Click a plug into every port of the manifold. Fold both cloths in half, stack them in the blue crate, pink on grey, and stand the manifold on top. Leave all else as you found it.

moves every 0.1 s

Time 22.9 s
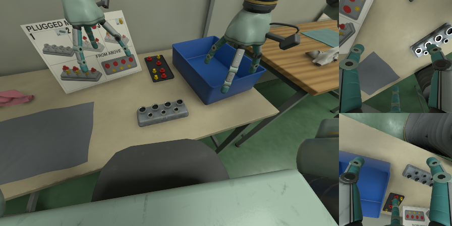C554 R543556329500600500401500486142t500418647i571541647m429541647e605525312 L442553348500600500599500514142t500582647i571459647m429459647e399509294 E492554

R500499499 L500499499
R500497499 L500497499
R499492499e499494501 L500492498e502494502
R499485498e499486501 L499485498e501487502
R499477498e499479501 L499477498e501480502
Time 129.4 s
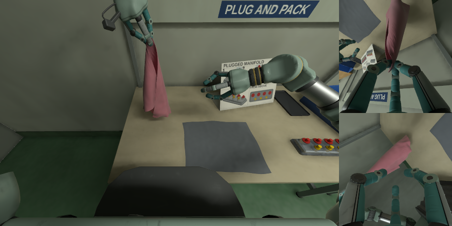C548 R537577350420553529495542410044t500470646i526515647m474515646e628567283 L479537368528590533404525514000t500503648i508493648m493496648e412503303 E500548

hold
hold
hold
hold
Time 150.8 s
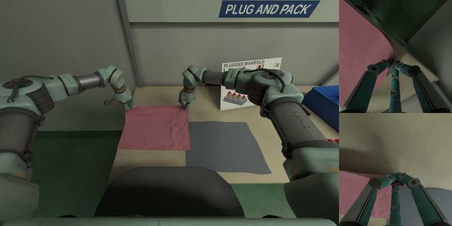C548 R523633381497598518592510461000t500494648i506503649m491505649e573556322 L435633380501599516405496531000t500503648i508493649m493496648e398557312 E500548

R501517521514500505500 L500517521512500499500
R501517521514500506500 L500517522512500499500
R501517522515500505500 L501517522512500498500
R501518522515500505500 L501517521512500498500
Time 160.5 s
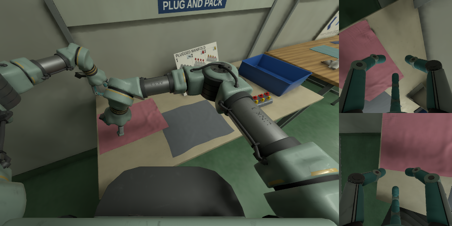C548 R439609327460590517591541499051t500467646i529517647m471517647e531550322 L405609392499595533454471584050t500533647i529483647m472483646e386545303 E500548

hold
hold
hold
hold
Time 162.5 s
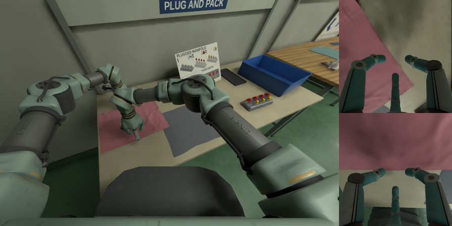C548 R455636335500600500600500493051t500467646i529517647m471517647e521558319 L424636399497597523456478587050t500533647i529483647m472483646e410561317 E500548

hold
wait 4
L501498497
hold
hold
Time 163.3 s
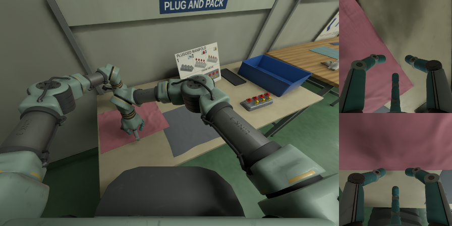C548 R455636335500600500600500492051t500467646i529517647m471517647e521558319 L424636399497597523456478587050t500533647i529483647m472483646e410561317 E500548

hold
R501508498 L501506497500500503500
R501517498 L501514497500500506500
R501522498 L501520496500500507500
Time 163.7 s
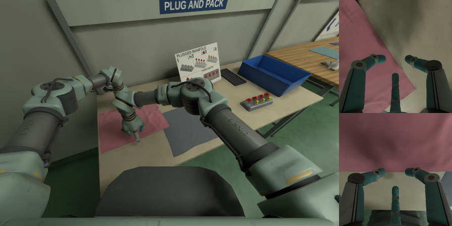C548 R455640335500600500600500492051t500467646i529517647m471517647e520560318 L424639398494597523457476587050t500533647i529483647m472483646e412563318 E500548

R501520499 L500518497500500505500
R502517499 L501516497500500503500
R501514499 L501513497
R501508499 L501508497
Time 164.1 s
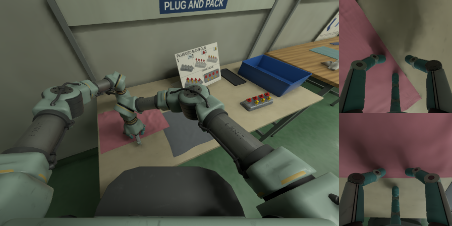C548 R454647335500600500600500492051t500467646i529517647m471517647e519565317 L424646398489597523458475587050t500533647i529484646m472483646e415567318 E500548

hold
hold
hold
Rt500504500i496498500m504498500 L501500497t500495500i496502501m503502501
R501500499
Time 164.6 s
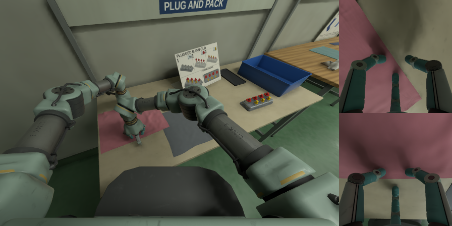C548 R454648335500600500600500492049t500467646i528516646m472516647e519566317 L424647398489597523458475587048t500532647i528485646m472484646e415567319 E500548

R500500500m504498500 L502501496t500495500i496502500m504502500
R500500500t500504500i496498500m504497500 Lt500495500i495502500m505502500
R500500500i497497500m504497500 L502501496t500495500i495502500m505502500
R501500500t500504500i497497500m504498500 Lt500495500i495501500
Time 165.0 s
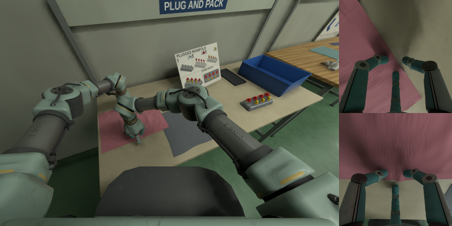C548 R454648336500600500600500492039t500472646i523514646m476513647e518566317 L424647398489597523458474587035t500525647i523488646m477488646e414567319 E500548

R500500500t500504501i497497501m504498500 L501500496t500495500i495501500m504501500
R500500500i497498501m504498500 L501500496t500495500i495501500m504501500
R500500500t500504500i497498500m504498500 L502500496t500495500m504501501
R501500500t500505500i496497500m504498500 L502500496t500495500i496501501m504501501
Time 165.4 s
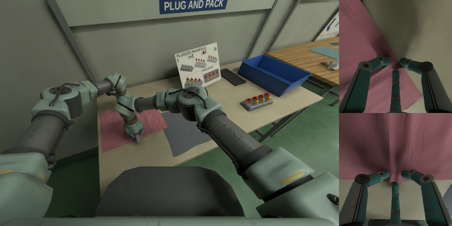C548 R454648336500600500600500492030t500477647i520512646m481511647e518566317 L425647397489597523458474587024t500519647i518491646m481490646e414567318 E500548

R501500500t500505500i496497500m504498500 Lt500495500i496501501m504501501
R501500500t500505500m504497500 L501500496t500495500i496501500m504502500
R500500500t500505500i496498500m504497500 L501500496t500495500i495502500m505502500
R500500500t500505500i496498500m505497500 L501500496t500495500i495502500m505502500
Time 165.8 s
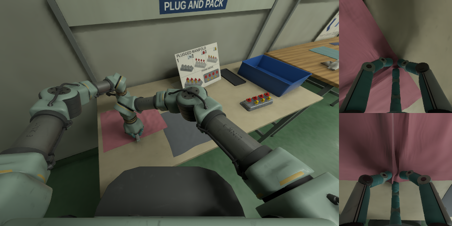C548 R453648337500600500600500492019t500483646i516509646m485508647e517566317 L425647396489597523458475587013t500513647i514493646m486493646e413567318 E500548

R501500500t500505500i496498500m505498500 L501500496t500495500m504501500
R501500500t500505500i496497500m505497499 Lt500495500i495501500m505502500
R501500500t500505500i496497500m506497499 L502500497t500495500i494501500m505502500
R501500500t500505500i496497500m506497499 L502500497t500494500i494501500m503500500
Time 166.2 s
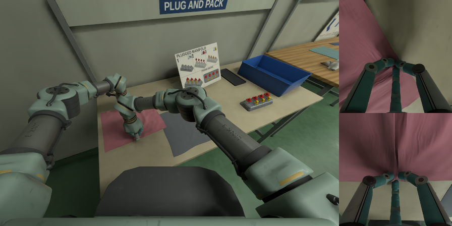C548 R453647338500600500600500492009t500488647i512507647m489506647e517566317 L425647396489597523458474587006t500508647i512495648m488495647e412566318 E500548

Rt500505500i496497500 Lt500493499i497499499m501499499
R501499499t500501500i495497500m505497500 L501499497t500496498i495501498m504501498
R502489499t500500499i495496499m506496499 L501489498t500493496i490505495m511505495
R502477499i494496499m507495499 L501476498t500489493i484508491m517509491
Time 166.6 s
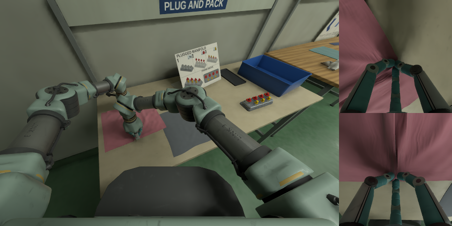C548 R453646338500600500600500492005t500488648i509505648m492505648e517565317 L425646395489597523458475587002t500505647i509496647m489494647e411566318 E500548

R502465499i494496499m507495498 L501464498t500485491i481510488m520512488
R501459498i494497499m507496498 L501459497m520511488
R501458497i493496499m505497498 L501458497i484510489
R501459498t500505498i494497497m508495496 L501458498
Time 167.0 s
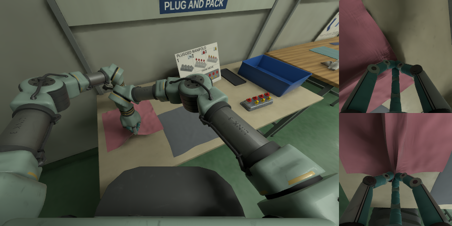C548 R453635337500600500600500492002t500486648i506503648m494504649e519555318 L425635395489597523458474587000t500505647i506496646m489494647e408557317 E500548

R502459499t500511495i488493492m514492491 L501459499
R502459499t500516492i483490487m521488486 L501459499
R501459499t500517491i481490486m522488484 L501459498
R501460498m522488485e500480498 L501459498
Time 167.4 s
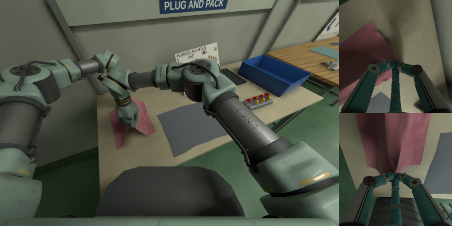C548 R453618337500600500600500492001t500487648i505503648m494503649e520545318 L425618395489597523458474587000t500505647i506496646m489494647e406548316 E500548

R501460498 L501459498
R502460498 L501459498
R501459499 L502459499
R501460499 L502460499
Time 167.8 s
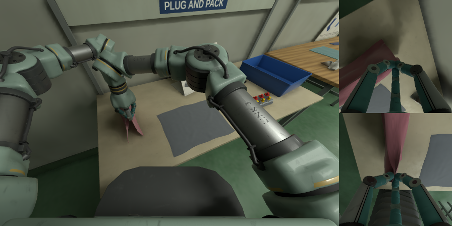C548 R453605337500600500600500492001t500487647i505503648m494503649e521536317 L425605395489597523458474587000t500505647i506496646m489494647e407539315 E500548

R501463498 L502463498
R501468498 L501468498500499501500
R502480498 L501479498
hold
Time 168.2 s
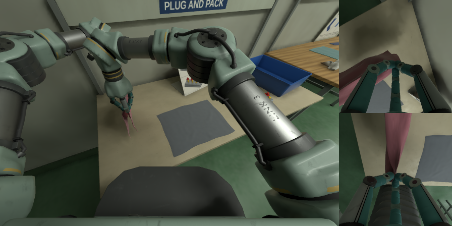C548 R453591337500600500600500492001t500487647i505503648m494503649e521529315 L425591395489597523458474587000t500505647i506496646m489494647e408532315 E500548

hold
R501499499
hold
hold
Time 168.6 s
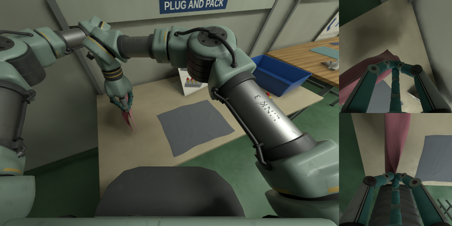C548 R453591337500600500600500492001t500487647i505503648m494503649e521528315 L425591395488597523458474587000t500505647i506496646m489494647e408532314 E500548

hold
hold
R502498498
hold
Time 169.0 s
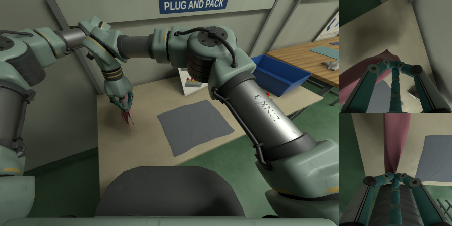C548 R453591337500600500600500492001t500487647i505503648m494503649e521528315 L425591395488597523458474587000t500505647i506496646m489494647e408532315 E500548

hold
hold
hold
hold
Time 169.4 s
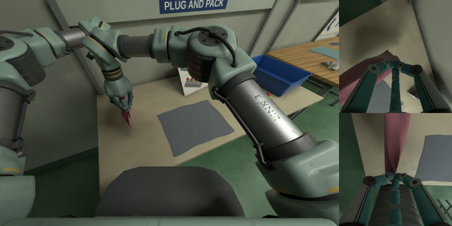C548 R453591337500600500600500492001t500487647i505503648m494503649e521528315 L425591395488597523458474587000t500505647i506496646m489494647e408532314 E500548

hold
hold
hold
hold
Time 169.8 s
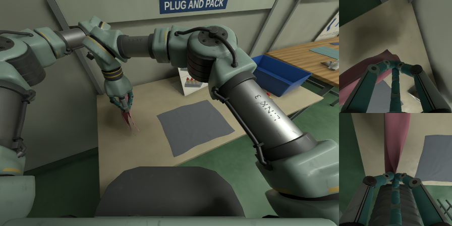C548 R453591337500600500600500492001t500487647i505503648m494503649e521528315 L425591395488597523458474587000t500505647i506496646m489494647e408532315 E500548

hold
hold
hold
hold
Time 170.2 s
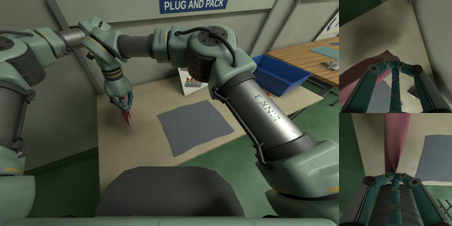C548 R453591337500600500600500492001t500487647i505503648m494503649e521528315 L425591395488597523458474587000t500505647i506496646m489494647e408532315 E500548

hold
hold
hold
hold
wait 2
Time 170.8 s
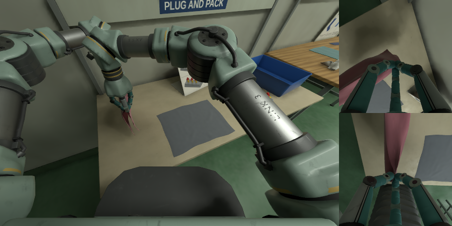C548 R453591337500600500600500492001t500487647i505503648m494503649e521528315 L425591395488597523458474587000t500505647i506496646m489494647e408532315 E500548

hold
R514500499 L513499499503501496500
R528501500 L526501500505501493500
R540502502 L538502501507502490500
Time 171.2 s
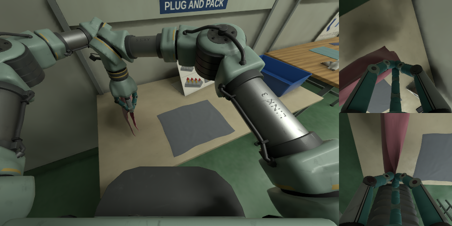C548 R460592337500600500600500492001t500487647i505503648m494503649e526528317 L431592396494596527457473586000t500505647i506496646m489494647e408533314 E500548

R545503502 L543503502507502489500
R546504502 L544503502508502489500
R544505501 L542505502507502489500
R534513499 L533513500505502491500
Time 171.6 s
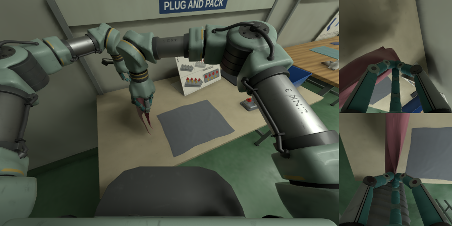C548 R475594339500600500600500492001t500487647i505503648m494503649e542527320 L447594397508593536456471585000t500505647i506496646m489494647e406537315 E500548

R523523497 L522523498502501493500
R506533494 L505532494498500497500
R492536492500500500500 L492536492495500500500
R482536489501500501500e486533505 L482536490494500503500
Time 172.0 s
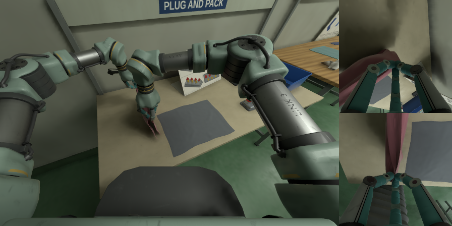C548 R477606337500600500600500492001t500487647i505503648m494503649e545534322 L448606396511594532455476586000t500505647i506496646m489494647e405544315 E500548

R478534487501500502500e483533504 L478534488494500503500
R475532485502500504500e482530502 L475531486495500503500
R474530485502500504500 L474530485496500503500
R473530485502500505500 L472530484496500503500
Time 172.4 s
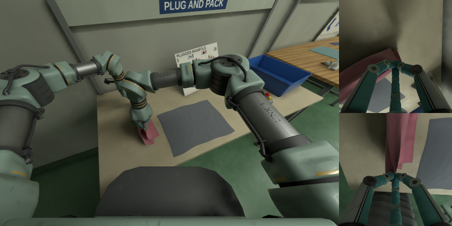C548 R468618332496600502600504492001t500487647i505503648m494503649e539545323 L440618392508596527456479587000t500505647i506496646m489494647e402550314 E500548

R472529485502500505500 L472528485496500503500
R473528485503500506500 L472527486496500503500
R475527485503500507500 L474526486496500503500
R477524486503500508500 L476524487496499502500
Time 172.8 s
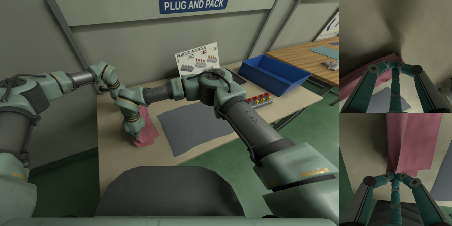C548 R456630327488599505599512493001t500487647i505503648m494503649e533554322 L428630386504598521456483588000t500505647i506496646m489494647e397555311 E500548

R479521488503500509500 L479521488496500502500
R481520488504500511500 L480519489496500502500
R481520488504500512500 L480519488496500502500
R481521488505500512500 L480520488496500501500
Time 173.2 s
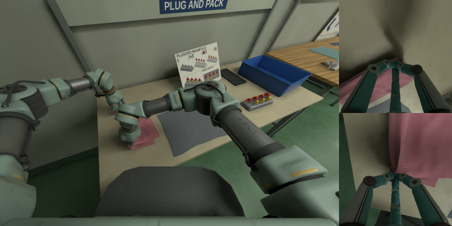C548 R448638323475596510596526493001t500487647i505503648m494503649e531564321 L420638382502599516457487589000t500505647i506496646m489494647e394559309 E500548

R481520489505500512500 L480520489496500501500
R482518488504500512500 L481518490496500501500
R485515490503500511500 L484514491497499501500
R491509493 L491508493498500501500
